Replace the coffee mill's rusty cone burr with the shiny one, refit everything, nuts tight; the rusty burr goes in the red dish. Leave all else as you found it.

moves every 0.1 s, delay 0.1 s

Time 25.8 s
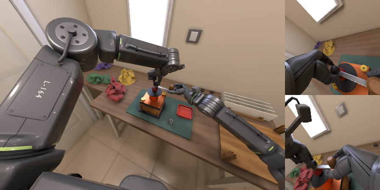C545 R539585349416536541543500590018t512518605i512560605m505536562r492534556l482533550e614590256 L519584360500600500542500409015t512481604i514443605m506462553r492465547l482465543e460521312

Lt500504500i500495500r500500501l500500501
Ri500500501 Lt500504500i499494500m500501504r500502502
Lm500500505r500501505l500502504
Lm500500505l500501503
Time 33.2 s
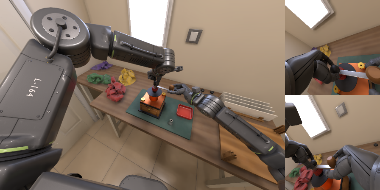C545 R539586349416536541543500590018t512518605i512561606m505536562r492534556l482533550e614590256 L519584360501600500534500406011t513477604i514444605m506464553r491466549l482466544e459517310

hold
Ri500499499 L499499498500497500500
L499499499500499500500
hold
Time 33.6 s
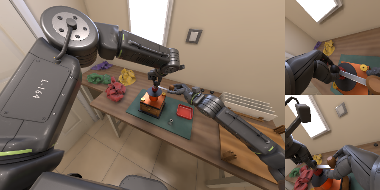C545 R539586349416536541543500590018t512518605i513561605m505536562r492534556l482533550e614590256 L519584360500600500542500409011t513477604i514444605m506463553r492466548l481465543e462516310

hold
L499499499500510500500t501494499i500505499r500499500
L499499499500522500500t499500500i500501500r500500499
L498499499500537500500t500501500i500499500r500501500
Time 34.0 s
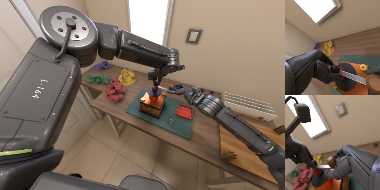C545 R539586349416536541543500590018t512518605i513561605m505536562r492534556l482533550e614590256 L519584360500600500533500405012t513478605i513443605m506463553r492465548l481465543e459516310

L498500498500549499500t500502500i501498500r500501500e453511509
L498500498500559499500t500502500i500498500
L499499498500564499500t500503500i500497500
L499499498500566499500t500505500i500495500m500501504r500500502l500501502
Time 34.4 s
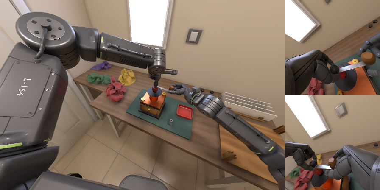C545 R539586349416536541543500590018t512518605i513561605m505536562r492534556l482533550e614590256 L520584359499600499470499405016t513480605i513440606m506463553r492466548l481465543e443520312

L499499498500566499500i500496500m500500505r500499504l500501503
L498499499500562499500m500500506r500500504l501502504
L498499499501557498500t500495500i499503500m499500507r500500506l501502505
L498499499500546498500t500494500i499505500e495534508
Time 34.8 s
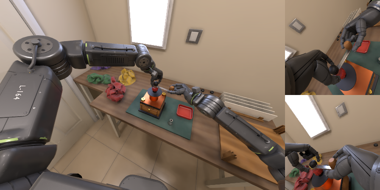C545 R539586349416536541543500590018t512518605i513561605m505536562r492534556l482533550e614590256 L519584359499600500413499450020t513483605i513437606m506463560r492466553l482467548e433533315

L499499499500534498500t500494500i500505500
L499499499500520499500t500495500i500506500
Lt500496500i500506500
Lt500499499i500502499
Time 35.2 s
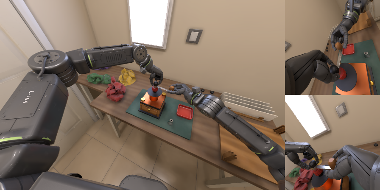C545 R539586349416536541543500590018t512518605i513561605m505536562r492534556l482533550e614590256 L519584359500600500402500479012t513477605i513442606m505464563r492466555l482468550e433539317

L499500499500498500500t500495498i501506498m500500499r500500499
L500500499500490500500t501490497i502511497m500500497r500500497l500500498
L500499499500479500500t501488497i502512497l501500498
L500499499500464500500m500500497e502470493
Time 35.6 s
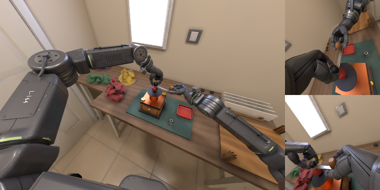C545 R539586349416536541543500590018t512518605i513561605m505536562r492534556l482533550e614590256 L519584359500600500405500469011t513477604i514443605m505464560r492466553l482468548e432537316

L500499499500451500500i501511497m500500497r500500498l501499498
L500499499500442500500r500500498
L500499499500437500500m500500497r500500498l500500498
L500499501501434500500
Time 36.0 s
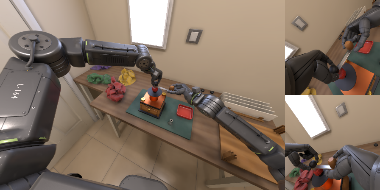C545 R539586349416536541543500590018t512518605i513561605m505536562r492534556l482533550e614590256 L519584359499600499441499419011t512477604i514444605m505463557r492466551l483467546e437523313

L499499501501433500500m500500497r500500498l500500498e550477493
L499499501502436500500
Ri500500501 L499499500501442500500
L499499499501454500500t503488497m500499498r500499498l500499499
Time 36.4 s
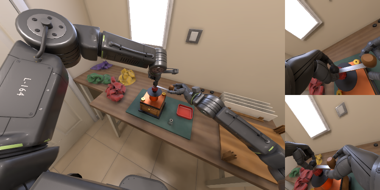C545 R539585349416536541543500590018t512518605i513561605m505536562r492534556l482533550e614590256 L519584360500600500512500401011t512477604i513444605m505463554r492466549l482467544e453517311

L499499499500467500500t502491498i500508498m500499499e534498496
L499499499500490501500t500497499i500503499m500500501r499500500l501500500
Ri500499499 L499499498500512501500t499500500i500499500m500501501r500501501l500501501
L499499498500534500500t500501500i501499500
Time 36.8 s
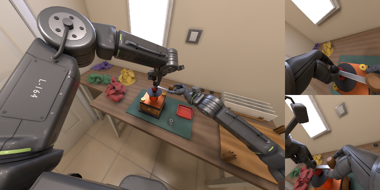C545 R538586349416536541543500590018t512518605i513561606m505536562r492534556l482533550e614590256 L519584360500600500532500405012t512478604i513443605m505463554r492466549l482467544e459516310

L499499498500549500500t500502500i501498500e454511508
L498499498500558500500t500503500i500498500
L499500498500564499500t500505500i500496500m500500501r500500501
L499499498500566499500t500505500i499496500m500500505r500500502l500500502
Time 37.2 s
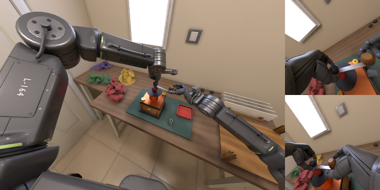C545 R539586349416536541543500590018t512518605i513560605m505536562r492534556l482533550e614590256 L520584359499600499470499405017t512481604i513440605m505464554r492466549l482467545e443520312

L499499498500566499500m500500505r500499504l500500503e462533508
L498498499500563499500m500500505l501501502
L498499499500558498500t501496500i500502500m500500504r500500504l501500504
L499499499500547498500t501494500i500504500l500500503
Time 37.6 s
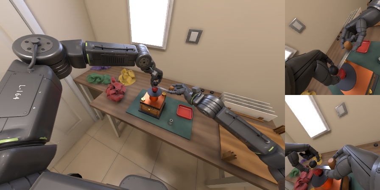C545 R539586349416536541543500590018t512518605i513560605m505536562r492534556l482533550e614590256 L519584359498600500413498450020t512484604i513437605m505464561r492466553l482468548e433532315

L499499499500534498500i500504500
L499499499500520498500t500496500i500504500
L499499498500509499500t500496500i500504500
Li500504500
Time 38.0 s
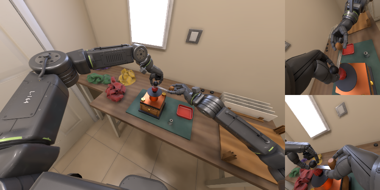C545 R539586349416536541543500590018t512518605i513560605m505536562r492534556l482533550e614590256 L519584359500600500402500479013t513478604i513442605m505464562r492466555l482467550e433540317

L499499499500498500500t499500500i500501500
L500500499500490500500t500496499i500505499l500500499e500491498
L500500499500479500500t501491498i501509498m500500498r500500498l501500498
L500499499500464500500t501490497i501510497m500500497
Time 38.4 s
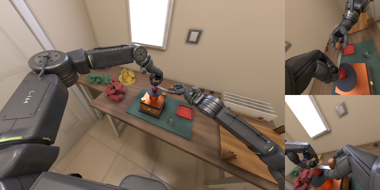C545 R539586349416536541543500590018t512518605i513561605m505536562r492534556l482533550e614590256 L519584359500600500405500470011t512477604i513443605m505464561r492466555l482467549e432537316

L500499500500451500500t501489497i501511497r500500497l501499498
L500499500500442500500t501491498i501509498m500500497l501500498
L500499500501436500500t501490498i501509498r500500498l500500498e533459490
L500499500501434500500t502489497i501510497m500500497r500500498l500500498
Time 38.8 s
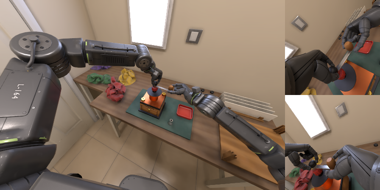C545 R539585349416536541543500590018t512518605i513561605m505536562r492534556l482533550e614590256 L520584359499600499441499419009t512476604i513445605m505464558r492466552l483467547e437523313

L499499501501433500500r500500498l500500498e550475493
L499499501501437500500m500500497r500500498
L499499501501442500500r499500498l500499498
L499499499501453500500e543499496
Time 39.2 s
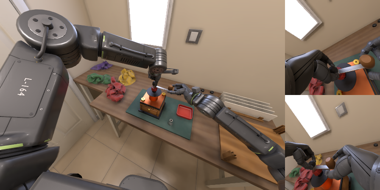C545 R539586349416536541543500590018t512518605i513561605m505536562r492534556l482533550e614590256 L519584360500600499511499401009t512476604i513445605m505464554r492466549l482467545e453517311

L499499498501465500500t502488497m500499499r500499498e535498494
L499499498500480500500
Lt502492498i501506499m500499499r500499499l500499499
L498499499500497500500t502496499i500503500m500499500r499498500l500499500
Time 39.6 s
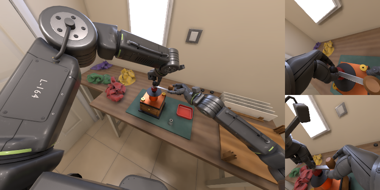C545 R539585349416536541543500590018t512518605i513561605m505536562r492534556l482533550e614590256 L519584360500600500541500409010t512476604i513445605m505463553r492466548l482466543e462516310

Lm500500501r499499501l500500501
Lm500500502
Lr500500502
L499499499500506500500t500498500i500502500r500500501
L499499499500515500500t499500500i501500500m500500499r500500499l500500499
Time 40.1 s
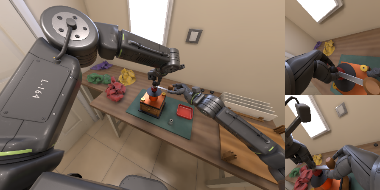C545 R539585349416536541543500590018t512518605i513561605m505536562r492534556l482533550e614590256 L519584360500600500542500409010t513476604i513444605m505463555r491465549l482466544e462516310

L499499498500529500500t500501500i500499500e477497502
L499500498499543500500t500502500i500498500e460506507
L498499498500555500500t500502500i500497500
L498500498500562500500t500503500i500497500
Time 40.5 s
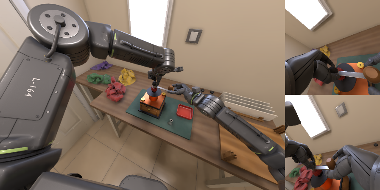C545 R539586349416536541543500590018t512518605i513561605m505536562r492534556l482533550e614590256 L520584360499600499507499400013t513478604i513442606m505463554r491465548l482466543e450517311

L498499498500565499500t500507500i500495500m500500503r500500502l501501502
L498499498500566499500m500500505l501501504
L498499498500564499500t500504500m500501506r500501505
L498499499501561498500m500500505r500500503
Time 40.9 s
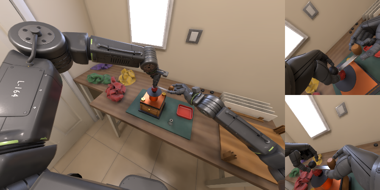C545 R539586349416536541543500590018t512518605i513561605m505536562r492534556l482533550e614590256 L520584359498600499436498423021t513484604i513437606m505463557r491465550l482467546e435527314

L499499499500552498500t500494500i500506500m500500504r500501505l500500504
L499499500500541498500i500506500
L499499499500527499500i500506500e504519505
L499500499500514499500t499498500i500506500
